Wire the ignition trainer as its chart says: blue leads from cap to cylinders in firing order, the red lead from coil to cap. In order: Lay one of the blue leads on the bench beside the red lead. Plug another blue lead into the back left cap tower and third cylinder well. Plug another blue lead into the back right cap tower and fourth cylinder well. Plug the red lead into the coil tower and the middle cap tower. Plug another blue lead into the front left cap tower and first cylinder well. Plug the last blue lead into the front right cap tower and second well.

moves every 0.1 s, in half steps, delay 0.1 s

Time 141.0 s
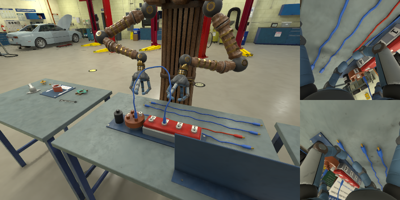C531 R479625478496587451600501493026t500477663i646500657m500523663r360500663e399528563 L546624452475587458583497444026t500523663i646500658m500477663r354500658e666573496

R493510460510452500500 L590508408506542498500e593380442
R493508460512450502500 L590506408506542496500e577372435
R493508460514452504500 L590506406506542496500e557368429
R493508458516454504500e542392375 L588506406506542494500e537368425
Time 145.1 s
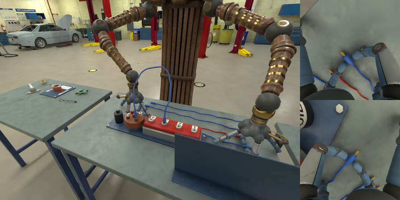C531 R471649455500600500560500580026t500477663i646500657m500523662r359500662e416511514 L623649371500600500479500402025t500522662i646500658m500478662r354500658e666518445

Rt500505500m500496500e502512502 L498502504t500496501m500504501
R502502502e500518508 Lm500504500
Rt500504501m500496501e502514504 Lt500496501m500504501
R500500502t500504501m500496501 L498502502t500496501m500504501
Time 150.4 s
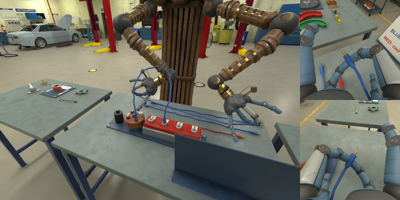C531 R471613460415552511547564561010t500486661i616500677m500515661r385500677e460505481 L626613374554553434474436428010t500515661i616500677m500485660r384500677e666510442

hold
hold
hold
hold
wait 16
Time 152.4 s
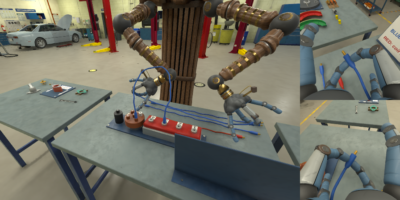C531 R471613460415552511547564561010t500486661i616500677m499515661r385500677e460505481 L626613373554553434474436428010t500514661i616500677m500485660r384500677e666510442

hold
hold
hold
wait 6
R498496504502500506500 L500496502498500494500
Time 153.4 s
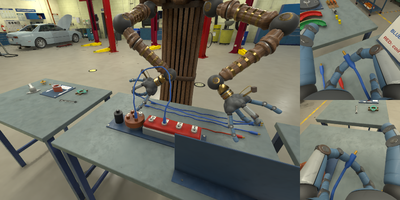C531 R471613460415552511547564561010t500486661i616500677m499515661r385500677e460505481 L626613373554553434474436428010t500515661i616500677m500485660r384500677e666510442

R496494504506500510500t500510493m501484489 L502494502494500488500m500515489
R496496504506500512500 L502494502492500488500
R496496504506500512500 L500494502494500490500
Rm501485489 L500494502496500492500t500492494m500514490
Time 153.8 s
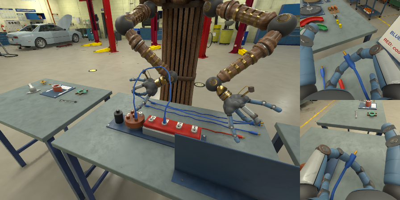C531 R471613460412545513542565563010t500485661i616500677m499515661r385500677e463507480 L627612373557546432469436430010t500514661i616500677m500485660r384500677e663511441

L500496502
R498498504
Rt500509494m501486490
hold
Lm500514491
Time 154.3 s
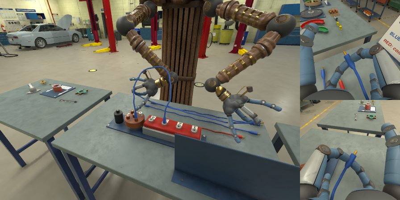C531 R471612461411544513541565564010t500485661i616500677m499515661r385500677e465508479 L627612373558544432467436431010t500515661i616500677m500485660r384500677e662511440

hold
hold
hold
hold
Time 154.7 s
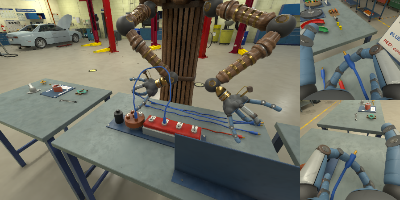C531 R471612460411544513541565564010t500485662i616500677m499515661r385500677e465508479 L627612373558544432467436431010t500515661i616500677m500484661r384500677e662511440

hold
hold
hold
hold
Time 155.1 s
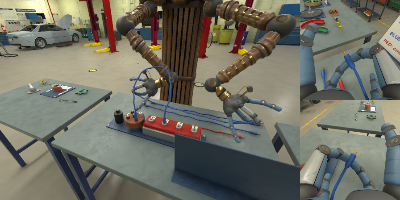C531 R471612460411544513541565564010t500485662i616500677m499515661r385500677e465508479 L627612373558544432467436431010t500514660i616500677m500484661r384500677e662511440

Rt500513490m501480485r499500500 Lt500488491m500520484
Rt500514489m501479483 Lt500487490m500521483
R498498504496500498500 L498496504500500504500
R492494504484498488500t500514489m501478483r501500500 L490492510496502522500m501522483
R484488504474496478500 L484486516489502540500
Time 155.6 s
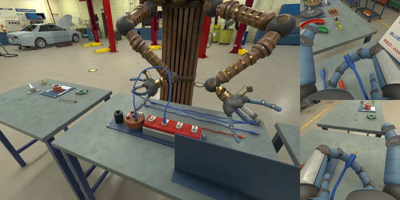C531 R471612460411544512541566563010t500486661i616500677m499515661r383500677e464508479 L627612373558545432468435431010t500514660i616500677m499485661r384500677e662511440

R480484506471496471500 L480484520489504548500
R480486506471494469500e419454530 L478486520489504550500
R480490502471494469500e419456536 L476486518489502550500
R480490500471496467500e417460544 L476490518491500550500
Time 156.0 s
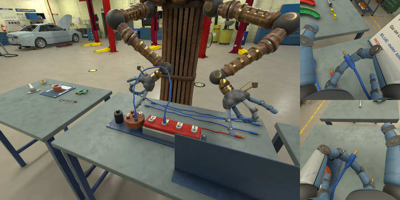C531 R467610460421562498552568551010t500486661i616500677m499515661r385500677e448498485 L622610376540555427490423437010t500514660i616500677m500485661r385500677e676510449

R478490500471496467500e415462552 L472490519493498550500
R478492502471496467500 L468492523493496552500
R478494502471498467500 L466490525493494552500
R478494502471500467500 L465492527495492550500
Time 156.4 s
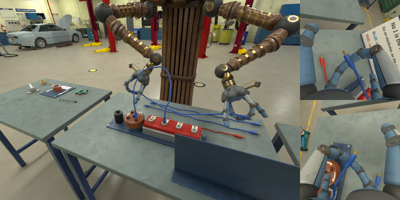C531 R464609459438576480567564538010t500486661i616500677m499515661r385500677e429490496 L616609380519562424521422441010t500514660i616500677m501485661r385500677e689514461

R478494502471500465500 L461494527497490548500
R478496500471500465500 L457494527499488548500
R478498500471500465500 L457494527501486548500
R478498500471500463500 L455494529501486548500
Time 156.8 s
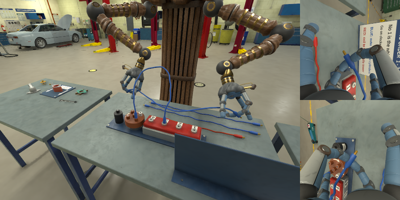C531 R460608458458583463582552524010t500486661i616500677m499515661r385500677e411488515 L607608385502565424553435446010t500514660i616500677m501485661r385500677e696524475

R476498500469502461500e434522621 L451496533503486548500
R476498498469502461500 L445496535505484546500
R478500498471502461500 L439498537507484546500
R478502496471504461500 L433500539509486544500
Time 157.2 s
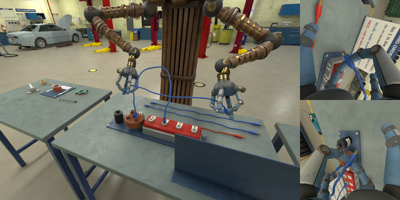C531 R456608457480581445594532513010t500486662i616500677m499515661r385500677e397492540 L596607392488565425579460452010t500514660i616500677m501485661r385500677e697537487

R484502492473502463500 L415500546509488540500
R494502488477500470500 L399502552509490534500e449582527
R506504484482500480500 L389502556506494524500
R516506484488500488500 L387504554502498516500t500487490m497522483
